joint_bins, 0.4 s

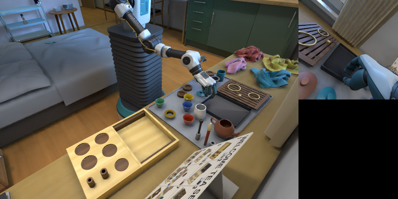R joints 48 -4 52 -15 -45 16, 734 -218 49, 22 -4 -97, 96 -15 22, 12, tips 15 33 124, 24 60 125, 6 60 125, -10 40 66, -22 39 60. Torso joints 261. Base. Camera 978 -969 631, -52 57 -63, 76 65 -4

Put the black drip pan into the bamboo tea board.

129 129 108 123 146 135 31 128 128 128 128 128 128 128 128 128 128 128 128 128 128 128 128 128 128 128
